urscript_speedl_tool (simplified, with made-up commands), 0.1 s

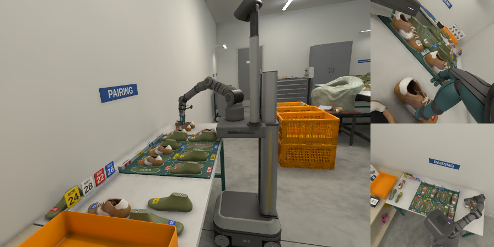R -53 396 1580, 1 100 -1, -25 0 -97, 66, tips 12 0 105, 18 78 106, 4 78 105. Base. Camera 464, -2 24 97, 100 9 0

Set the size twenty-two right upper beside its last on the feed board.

speedl(in_tool([-0.002, 0.001, 0.041, 0.00, 0.00, 0.00]), a=5)
rq_move(46)
set_thumb([0.000, 0.000, 0.000])
set_index([0.000, 0.000, 0.000])
set_middle([0.000, 0.000, 0.000])
set_base([0.000, 0.000, 0.00])
